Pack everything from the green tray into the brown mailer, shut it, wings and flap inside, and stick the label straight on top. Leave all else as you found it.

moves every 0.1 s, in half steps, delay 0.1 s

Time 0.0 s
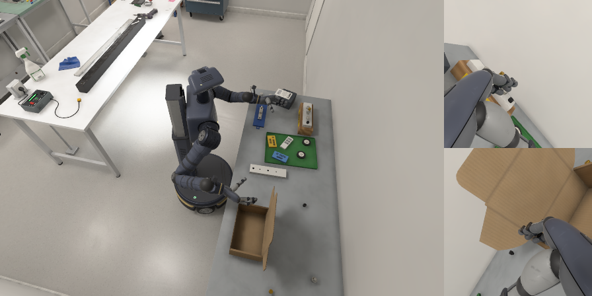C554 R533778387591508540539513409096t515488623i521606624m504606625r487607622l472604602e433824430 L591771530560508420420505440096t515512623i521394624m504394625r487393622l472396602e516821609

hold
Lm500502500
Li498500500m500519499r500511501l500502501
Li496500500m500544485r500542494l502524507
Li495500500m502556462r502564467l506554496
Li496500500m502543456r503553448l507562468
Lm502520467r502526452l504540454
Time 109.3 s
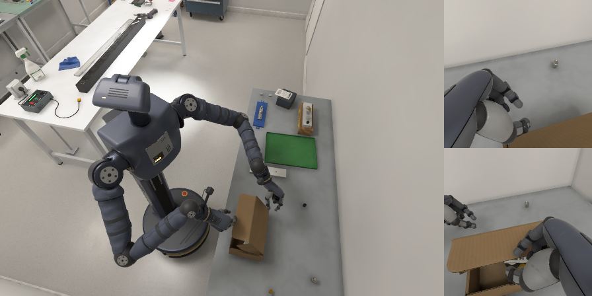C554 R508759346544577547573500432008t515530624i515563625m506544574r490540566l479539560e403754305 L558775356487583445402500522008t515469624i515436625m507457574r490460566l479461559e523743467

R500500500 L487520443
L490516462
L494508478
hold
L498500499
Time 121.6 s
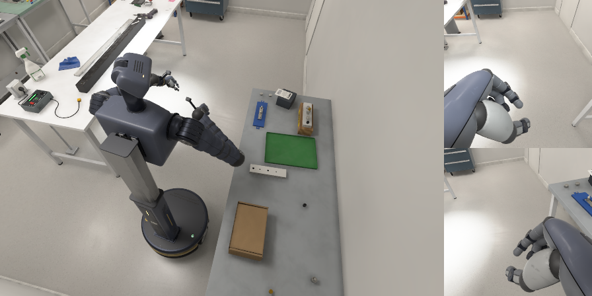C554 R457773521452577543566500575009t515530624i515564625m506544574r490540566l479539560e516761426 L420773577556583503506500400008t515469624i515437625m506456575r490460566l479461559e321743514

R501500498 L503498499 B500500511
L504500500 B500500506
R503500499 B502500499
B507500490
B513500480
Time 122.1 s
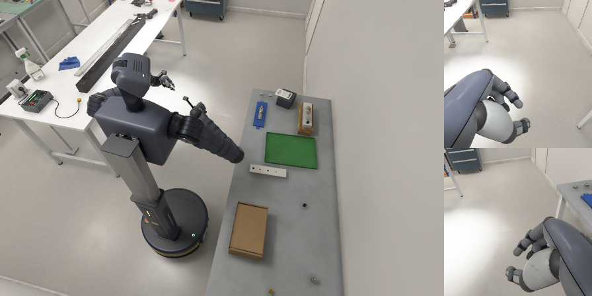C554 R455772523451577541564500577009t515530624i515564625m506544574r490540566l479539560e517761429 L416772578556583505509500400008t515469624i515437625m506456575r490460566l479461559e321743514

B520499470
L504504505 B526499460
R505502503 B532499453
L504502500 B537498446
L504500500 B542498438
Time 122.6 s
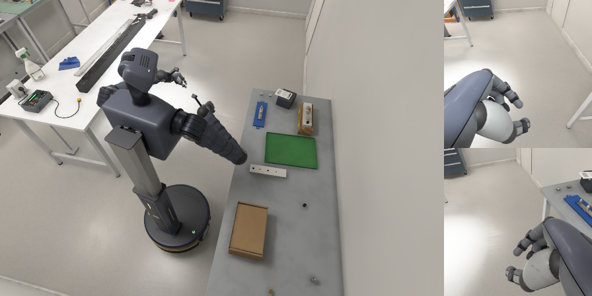C554 R474772528457577548574500567009t515530624i515564625m506544574r490540566l479539560e523761425 L443773587556583497495500400008t515469624i515437625m506456575r490460566l479461559e343743540

B546497433
R504502500 B549497428
B551496424
B553496422
B555496421
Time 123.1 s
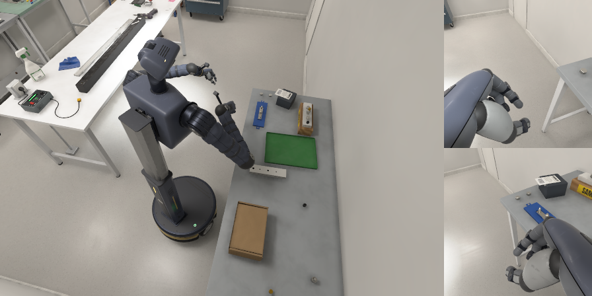C554 R512773529472577558590500544009t515530624i515564625m506544574r490540566l479539560e532761416 L499773595553583482468500405008t515469624i515437625m506456575r490460566l479461559e391743577

B555496422
B554496422
B552496424
B550496427
B547496432
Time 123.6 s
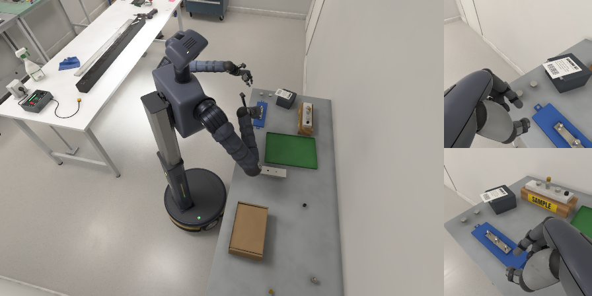C554 R553773518490577563599500516009t515530624i515564625m506544574r490540566l479539560e538761405 L561773585545583467441500419008t515469624i515437625m506456575r490460566l479461559e451743600

B544497438
B539497445
R497498501 B534498452
B528498460
B522499469
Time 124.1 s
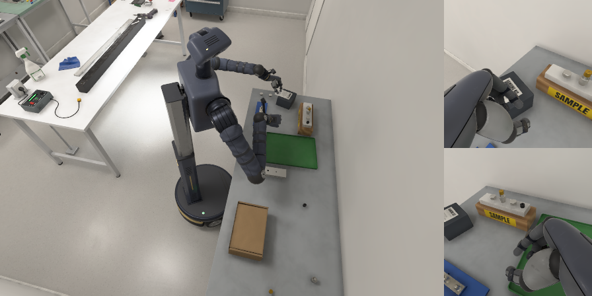C554 R581773503504577564600500494009t515530624i515564625m506544574r490540566l479539560e541761396 L603773566537583458425500434008t515469624i515437625m506456575r490460566l479461559e496743605

L495498501 B516499478
B509499487
R496498502 L493498503
hold
L496496500
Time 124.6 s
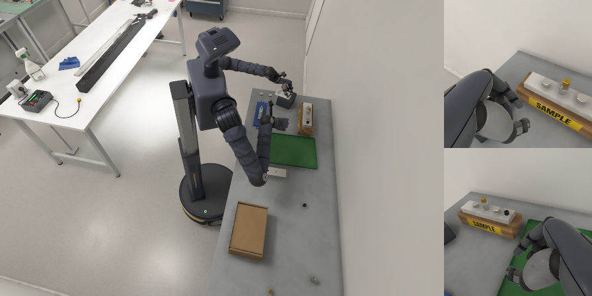C554 R587773498507577564599500488009t515530624i515564625m506544574r490540566l479539560e542761395 L612773561534583456421500438008t515469624i515437625m506456575r490460566l479461559e505743606

R500500500
hold
hold
hold
hold
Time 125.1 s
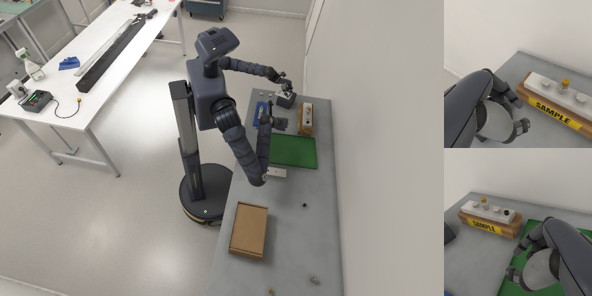C554 R587773498508577564599500488009t515530624i515564625m506544574r490540566l479539560e542761395 L612773560534583456421500439008t515469624i515437625m506456575r490460566l479461559e505743605

hold
hold
L498504508502504497500t500506500i499494500 B500500500
L491508518507508492500t500509500i499491500
L483512532510514487500
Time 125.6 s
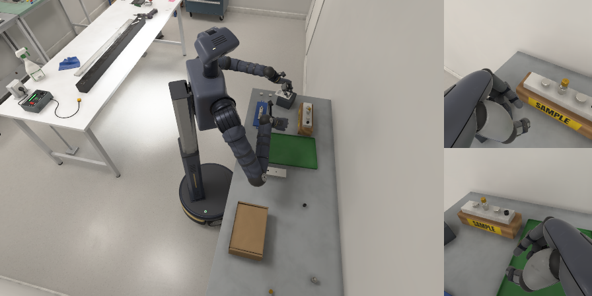C554 R587773498508577564599500488009t515530624i515564625m506544574r490540566l479539560e542761395 L612773561535583456420502440011t515472624i515435625m506456575r490460566l479461559e503742607

L479516543513520482500t500505500i500495500
L474518552517524480500
L473520554518524478500
L474522555518524478500
L475522553517526480500
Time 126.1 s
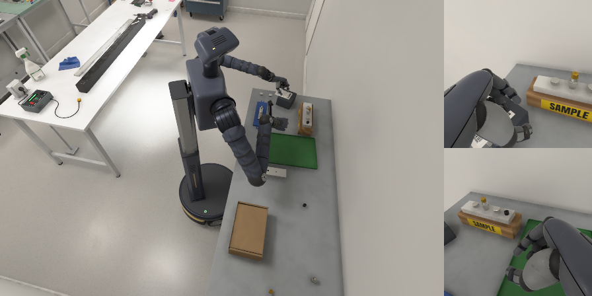C554 R587773498508577564599500488009t515530624i515564625m506544574r490540566l479539560e542761395 L606778574541582461412525459021t515478624i515428625m506456575r490460566l479461559e489737614

L475520553517526480500
L474520555516524477500
L474522555516524477500
L475520553518526478500
L475518553518526478500
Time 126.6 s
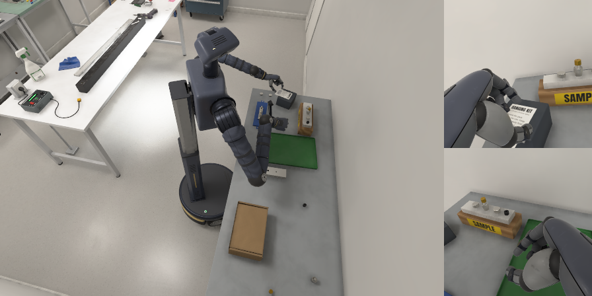C554 R587773498508577564599500488009t515530624i515564625m506544574r490540566l479539560e542761395 L599784589549579464413547486021t515479624i515428625m506456575r490460566l479461559e482729619

L475522553517524480500
L475524553517524480500
L476524551516524477500
L483530544515524479500
L496536535515522483500
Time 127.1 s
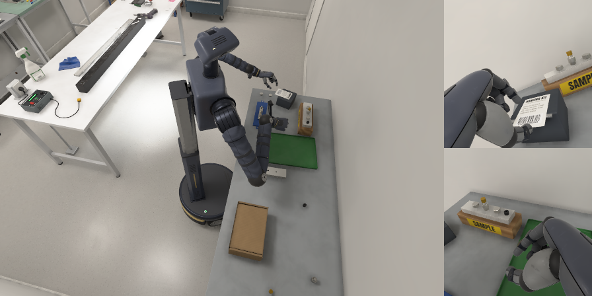C554 R587773498508577564599500488009t515530624i515564625m506544574r490540566l479539560e542761395 L593790604557574464425564515021t515479624i515428625m506456575r490460566l479461559e484730618

L510540518510516487500
L521544501507510492500
L522534490
L518520490
L508508495
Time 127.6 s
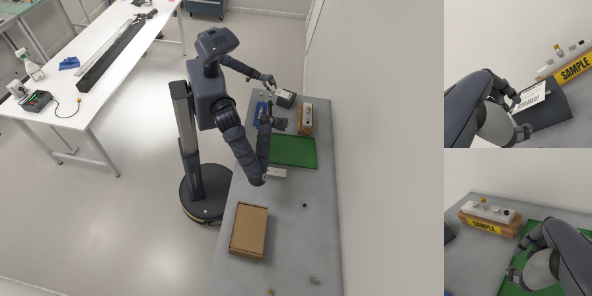C554 R587773498508577564599500488009t515530624i515564625m506544574r490540566l479539560e542761395 L597800606559572463433569527021t515479624i515428625m506456575r490460566l479461559e493738613

hold
hold
hold
L504500498t500495500i500503500
L510500494t500494500i500504500
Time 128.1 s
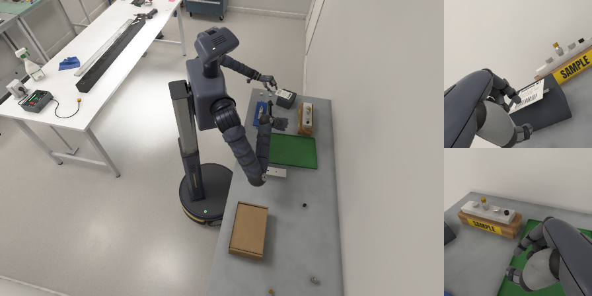C554 R587773498508577564599500488009t515530624i515564625m506544574r490540566l479539560e542761395 L597800606559572463433569527021t515478624i515428625m506456575r490460566l479461559e494738612

L517500491i500504500
L521500489t500495500i500504500
L524500487500498500500t500496500i500504500
L524498487t500496500i500504500
L517498491t500496500i500504500
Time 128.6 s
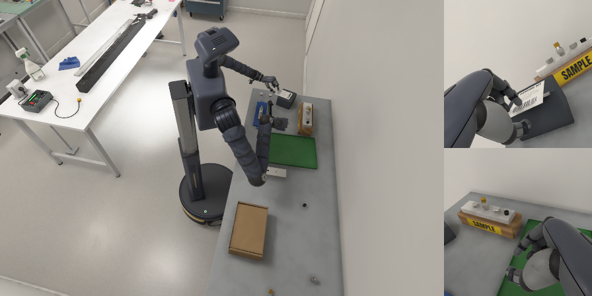C554 R587773498508577564599500488009t515530624i515564625m506544574r490540566l479539560e542761395 L603801603559572464432569527011t515470624i516433625m506457574r490460566l479461559e498739610

L511500493t500496500i500505500
Lt500496500i500505500
Lt500496500i500505500
Lt500496500i500505500
Lt500495500i500505500
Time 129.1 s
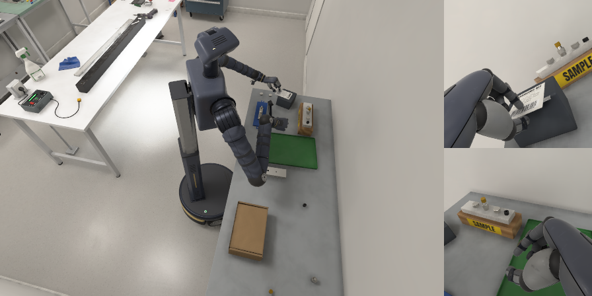C554 R587773498508577564599500488009t515530624i515564625m506544574r490540566l479539560e542761395 L605800602559572464432569527002t515465624i516440626m506456574r490460566l479461559e499740610

Lt500495500i501505500
Lt500495500i500501500
Lt500498499i501503499
Lt500493497i501509497m500500499
Lt501489495i502514495m501500497r500500497l500500498
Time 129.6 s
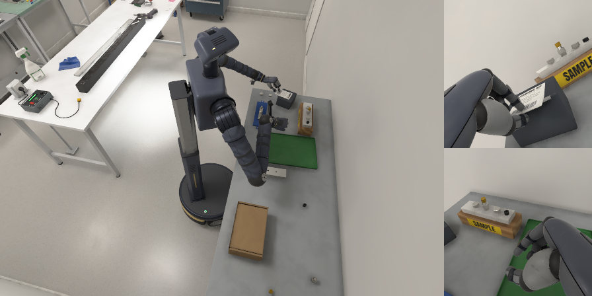C554 R587773498508577564599500488009t515530624i515564625m506544574r490540566l479539560e542761395 L604800602559572464432569527000t515462625i516442626m506456575r490460566l479461559e499740610

Lt501485495i502517494l501500497
Lt501491497i502512496m500500497
Lm500500497r500500497l501499497
Li502513496m500500497
L500500500t501492497i503514494m500500497r500500497l500500498
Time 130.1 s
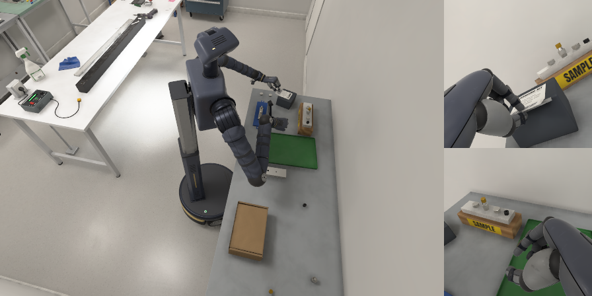C554 R587773498508577564599500488009t515530624i515564625m506544574r490540566l479539560e542761395 L605800602560572464433569526000t515459623i516443626m506456570r490460562l479461555e499740610

L500494500t501490497i503515494m500500497r500500497l500500498
L499484502i503515494m500500497l500500498
L497472501
L493456503t501490496m500500497r499499498l500499498
L492444505
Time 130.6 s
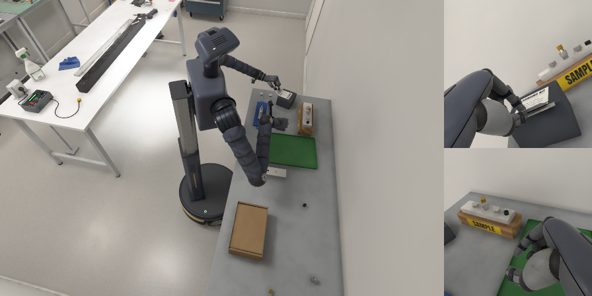C554 R587773498508577564599500488009t515530624i515564625m506544574r490540566l479539560e542761395 L605795602559572464432569527000t515458624i518448625m506456566r491460558l479460553e496736613

L488432509i501510496m500499497
L483424509t502489496r500499499l500499499
L483422509
L483428509
L487444506t503489496r500498499
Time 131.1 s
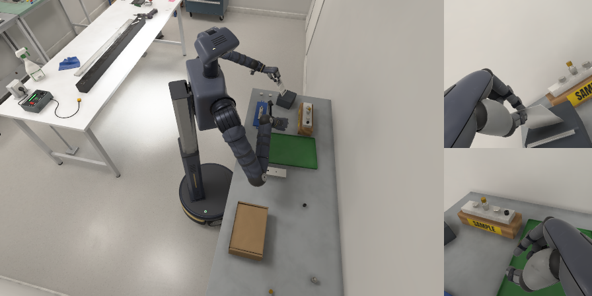C554 R587773498508577564599500488009t515530624i515564625m506544574r490540566l479539560e542761395 L601776604559572464432569527000t515458623i518448625m506455563r490459557l478459551e487724620

L492464505
L498482503
hold
L500500500
hold
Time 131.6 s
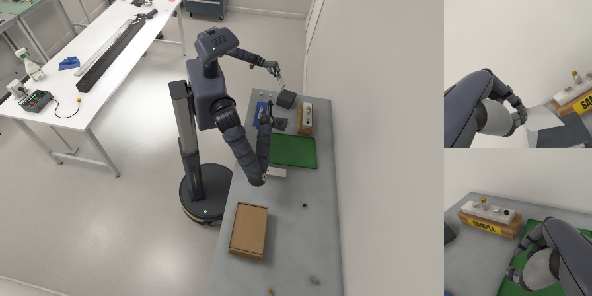C554 R587773498508577564599500488009t515530624i515564625m506544574r490540566l479539560e542761395 L599769605559572464432569527000t515458623i518448625m506455563r490457556l478459551e485721621

hold
B495500499
B487500497
B478500493
B469500489
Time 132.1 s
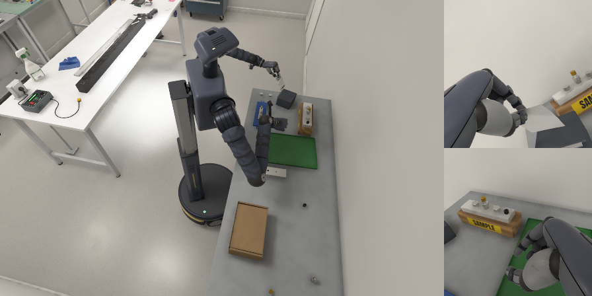C554 R585773497508577564599500487009t515530624i515564625m506544574r490540566l479539560e536761393 L597770604559572464432568527000t515458623i518448625m506455563r490457556l478459551e480721620

Lt504489496 B460501487
B453501485
B447501485
B441501485
B437501483
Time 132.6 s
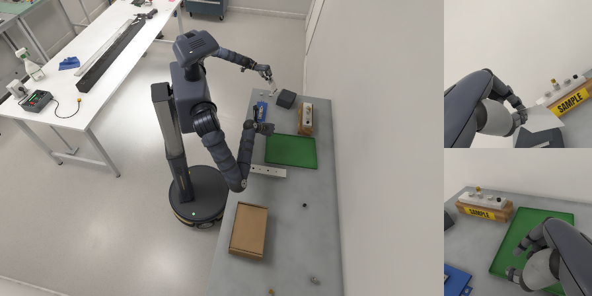C554 R561773485511577563598500482009t515530624i515564625m506544574r490540566l479539560e505761384 L579769592557572461434569530000t516458623i518448625m506455563r490457556l478459551e462721613

B434501482
B432501481
B431501481
B431501481
Lt505489496 B433501482
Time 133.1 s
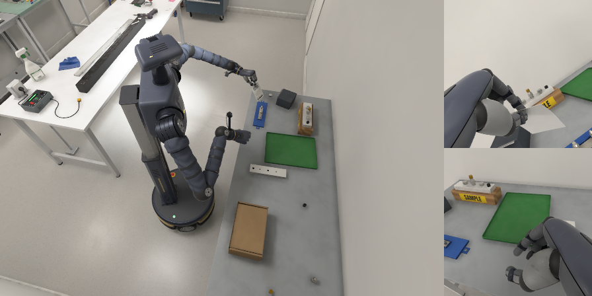C554 R524773471516577562597500476009t515530624i515564625m506544574r490540566l479539560e462761374 L549769576554572457436569535000t516458623i518448625m506455563r490457556l478459551e435721605

B437501483
B442501484
B448501486
B454501488
B461501491
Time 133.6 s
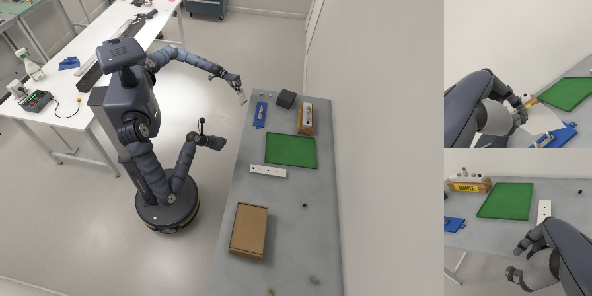C554 R492772461520576561595500469009t515530624i515564625m506544574r490540566l479539560e425761368 L523769564552572454439569539000t516458623i518448625m506455563r490457556l478459551e412721601

B470501493
B479500496
B488500498
B496500498
B504500491
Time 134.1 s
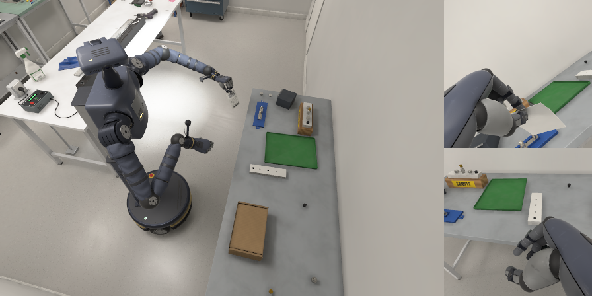C554 R479772458521576561595500467009t515530624i515564625m506544574r490540566l479539560e413761366 L513769560551572453440569540000t516458623i518448625m506455563r490457556l478459551e404721599

B509500480
B514500468
L503500495 B518500458
L503500495 B522499448
R502502497 B526499439
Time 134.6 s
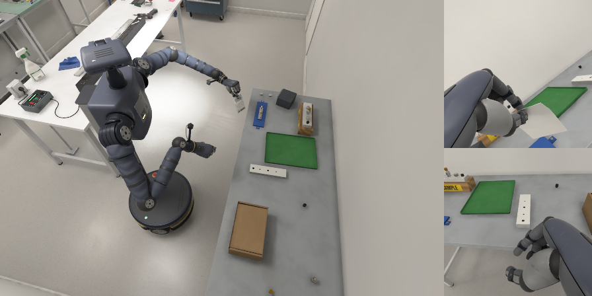C554 R484772446527577558591500457009t515530624i515564625m506544574r490540566l479539560e408761361 L529769543545572447444569546000t516458623i518448625m506455563r490457556l478459551e430721593

Lt505488495i500509496 B529499434
R500500496 L502500497 B531498429
R499500497 B533498423
B534498422
B534498422
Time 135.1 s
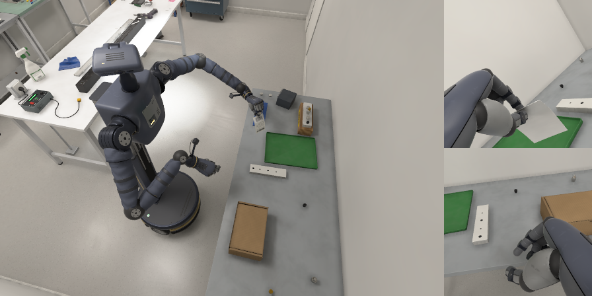C554 R491773413542577549576500435009t515530624i515564625m506544574r490540566l479539560e395761351 L560769495529572437458569559000t516458623i517447624m506455563r490457556l478459551e478721569

B533498423
B531498427
B529498432
B527498439
B523499448
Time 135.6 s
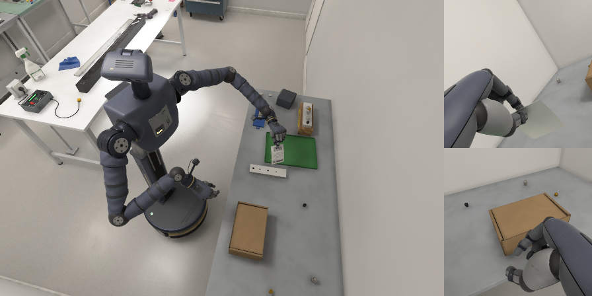C554 R489773379553577536556500417009t515530624i515564625m506544574r490540566l479539560e379761346 L578769439511572432476569569000t516458623i517447624m506455563r490457556l478459551e518721534

L499500502 B519499458
B514499467
R500498504 L499498506 B509499479
B504500491
R500498504 L499498506
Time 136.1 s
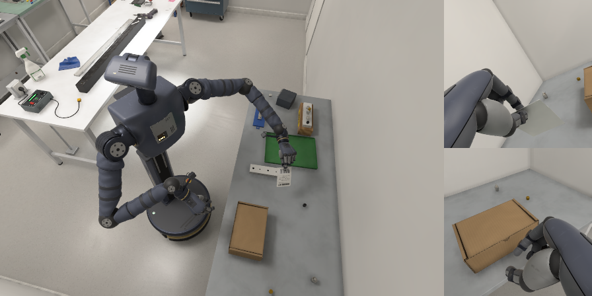C554 R485773363558576529544500410009t515530624i515564625m506544574r490540566l479539560e373761345 L581769412502572431485568571000t516458623i517447624m506455563r490457556l478459551e531721517

L499498506
hold
hold
hold
R508504491499502502500t500498500i500502500 L491500488500502500500
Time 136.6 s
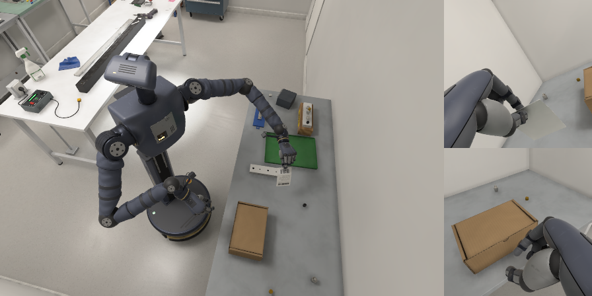C554 R485773364558577528544500410009t515530624i515564625m506544574r490540566l479539560e374761345 L581769413502572431485569571000t516458623i517447624m506455563r490457556l478459551e531721517

R518510481498506503500 L479498476497504501500
R533518464499510506500t500498500 L466498456496506500500
R546526450498512508500 L453498437496508500500
R553530443497514510500e552502498 L445500425495508501500
R554532441497514510500e557500499 L441498423493510500500
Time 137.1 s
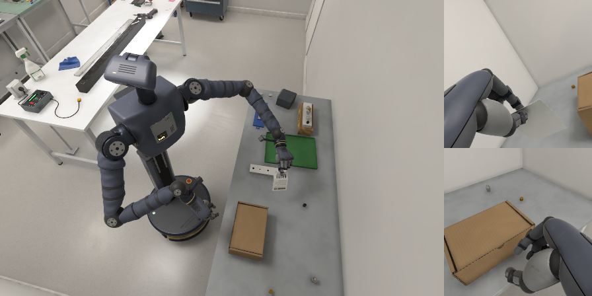C554 R493778355556580523537501407012t515528624i515565625m506544574r490540566l479539560e384763345 L572769402499570429489571570000t516458623i517447624m506455563r490457556l478459551e532725512

R553530443497514510500e556500501 L440498425493510500500
R550526448496514507500e554498504 L442496426493510500500
R537520461497512505500e542496504 L442496426493510500500
R524514475498508503500 L440496425493510500500
R510506487 L438496424493510500500
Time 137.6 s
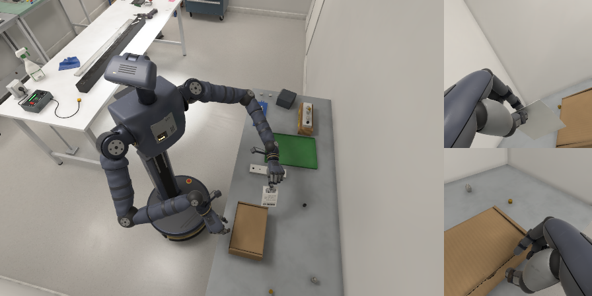C554 R505785341552584514526501403012t515528624i515565625m506544574r490540566l479539560e396762346 L556768380491565425495575566000t516458623i517447624m506455563r490457556l478459551e533732500

L440496425493510500500
L442498426495510501500
L445500425495510501500
R500500500 L450506428496508500500
L457512435496506500500
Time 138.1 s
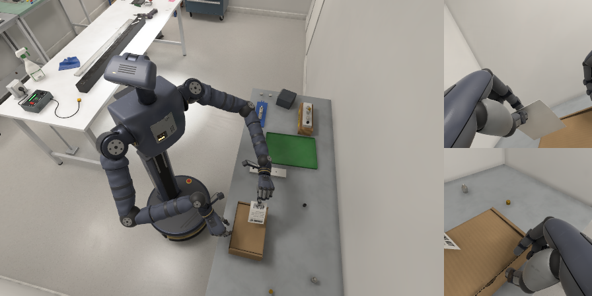C554 R506785340552585514525500403012t515528624i515565625m506544574r490540566l479539560e396762346 L539768359483560422500579561000t516458623i517447624m506455563r490457556l478459551e532739484

L470522445496504500500
L480528455
L488524470
L494518483
L498510492500500500500
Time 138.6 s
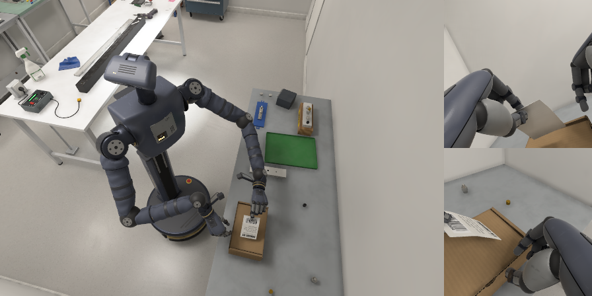C554 R506785340552585514525500403012t515528624i515565625m506544574r490540566l479539560e396762346 L533773347481559421502580560000t516458623i517447624m506455563r490457556l478459551e528744472

Lt505489496
hold
hold
L501504503500502500500
L501510503499504497500
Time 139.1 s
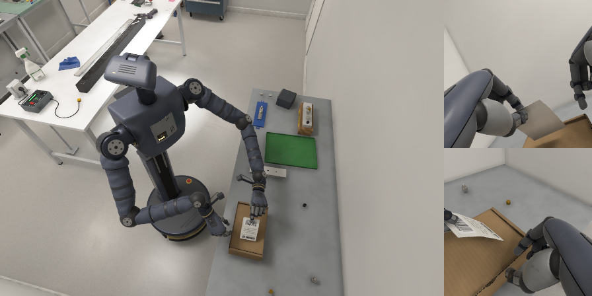C554 R506785340552585514525500403012t515528624i515565625m506544574r490540566l479539560e396762346 L533775347481559421502580560000t517458623i517448624m506455563r490457556l478459551e528744472

L501518505500504496500
R503500499 L501526510500504496500
R510502499 L502528515499504497500
R521504496 L505528519
R539508493 L506528522
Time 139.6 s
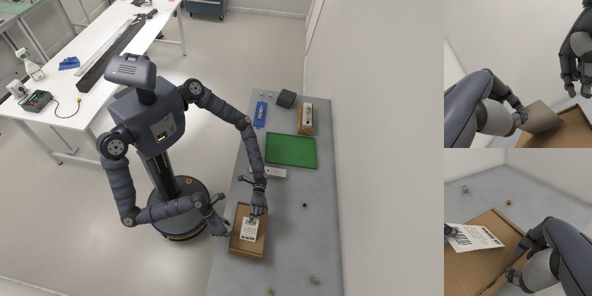C554 R508786339552585514525500403012t515528624i515565625m506544574r490540566l479539560e398762346 L533781350480559422507580559000t517458623i517448624m506455563r490457556l478459551e527746472

R553510492 L506528522
R562512490 L505530519
R562514490 L505530515
R556516492 L503530511
R545520494 L501528510
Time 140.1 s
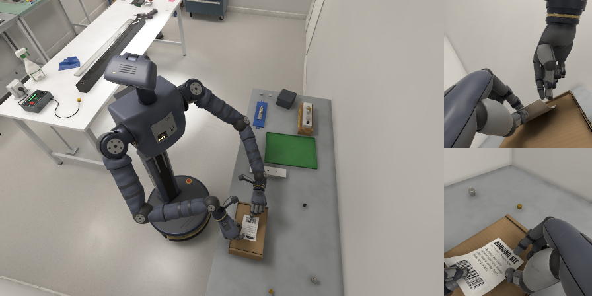C554 R524790337551585514525501403012t515528624i515565625m506544574r490540566l479539560e412760350 L535789354480559422507580559000t517458623i517448624m506455563r490457556l478459551e525749473

R531522495e529492506 L499522509t504489496
R520524498 L501514505
R512520500
R504520500
R500514500
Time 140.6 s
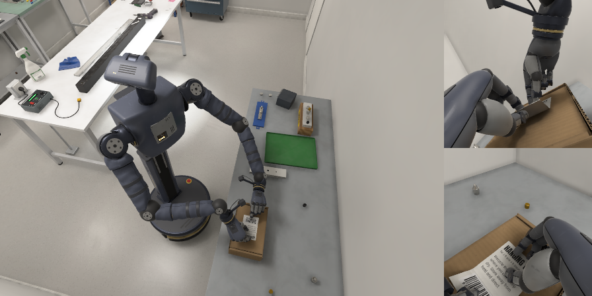C554 R530795336552584514525500403012t515528624i515565625m506544574r490540566l479539560e417759352 L535793356480559422507580559000t517458623i517448624m506455563r490457556l478459551e524751473

R497516501
hold
Rt499500500
Ri499502500
Rt498500500
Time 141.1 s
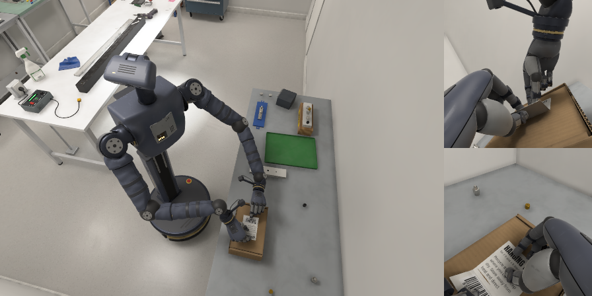C554 R530795336552584513525500403012t516528624i516565625m506544574r490540566l479539560e417759352 L535793356480559422507580559000t516458623i517448624m506455563r490457556l478459551e524751472

Lt503492497i501507497
Ri499502501 L500500500501500498500t501497499i500502499
Rt498501500 L500498500504500498500t500501500i500499500
Rt499505499i500497499m500500499r500500499l500500499 L500498500508500498500t501502500i500498500
Rt500510498i501492498m500500497r500500497l501500497 L501498498510500499500t501504500i500497500
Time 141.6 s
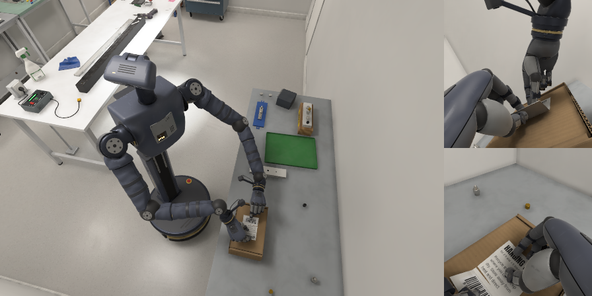C554 R530795336553584513525500403011t516528624i516565625m506544574r490540566l479539560e417759352 L535793356481562424508578562000t515460624i517447624m506455563r490457556l478459551e525750473

Rt500508498i501493498 L501498498510500499500t501504500i499495500
Rt499505499i500496499m500500497r500500497 Lt500506500i499494500m500501505r500502504l500500503
Rt498500500i499501501m500500497r500500497l500500498 L503498499503500499500t500507501i499495501m500501504r500501504l500501503
Rt498498500i499503501m500500497l500500498 L503500499t500506500i499496501m500501508r500502507l501502506
Ri499504501r500501498l500501498 Lt500504500m500500504l500501503
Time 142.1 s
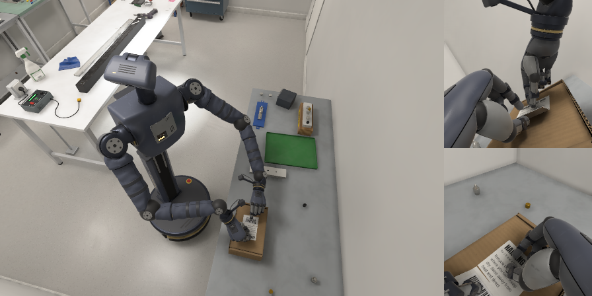C554 R530795336552584514525500403002t517534623i516558624m507544569r490540561l479539556e417760352 L535792356481565427508575565006t515469624i516439625m507456567r490459560l478460554e526747474

Rt498497501i499505501r500501500l500501500 Lt500503500m500499504r500500504
Rt498496501i499506502m500500501r500501501 Lt500501500m500500502r500500502l500500502
Rm500500502r500500502l500500502 L502500504m500500502r500500502
Rm500500503r500500502 L503500507m500500502
Rr500500502l500499502 L504500509t500499500m500500502r500500502l500500502
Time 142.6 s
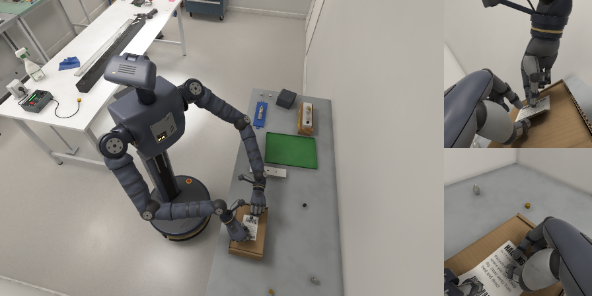C554 R530795336552584514525500403003t517533623i516558624m507544570r490541562l479540556e417760352 L535792356481565427508575565008t515471624i515439625m507456572r490459565l478460558e526747474

Ri499507502m500500502 L504500512
Rr500500501 L505500515t500499500
L506500513t500499500r500501500l501501501
Rr500500501 L506498513t500499500
Rm500500501 L506498513t500499500
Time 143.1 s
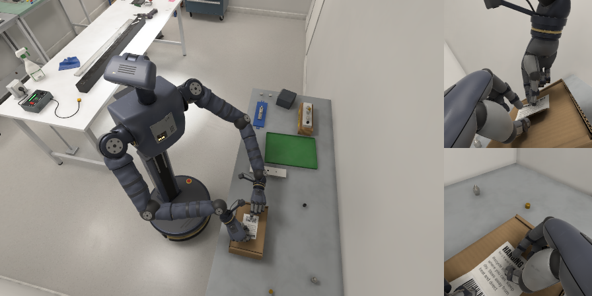C554 R530795336553584514525500403007t517530624i516560624m507544572r490541564l478539558e417760352 L535793358481565427508575565007t515469625i515439625m507456574r490460566l479461560e527747476

Rl501500501 L504500512
L504502509
hold
R498514499501500503500
hold
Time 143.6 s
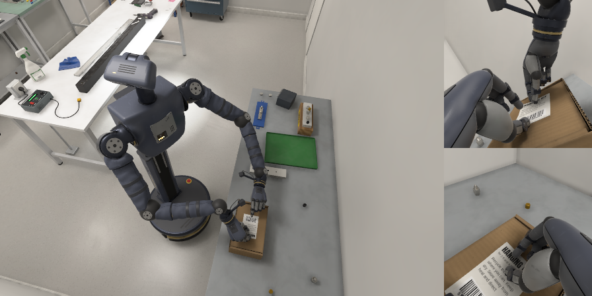C554 R530795337552584513525500403007t517530624i516561624m507544573r490541565l479539559e417760352 L536792361482566427508575565006t515468624i515439625m507456574r490460566l479461560e527747478

hold
hold
hold
L500502496
L501502494
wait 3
L502502501
L504502505
